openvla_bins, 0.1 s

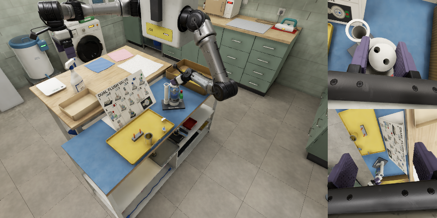R -461 -271 848, 0 76 65, -71 -46 53, 94. L 79 -211 1338, -61 11 79, 63 -54 56, 41. Base. Camera 1012, 0 -72 -69

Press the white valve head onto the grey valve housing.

128 128 128 128 128 128 255 128 130 130 128 131 128 85 128 128 128
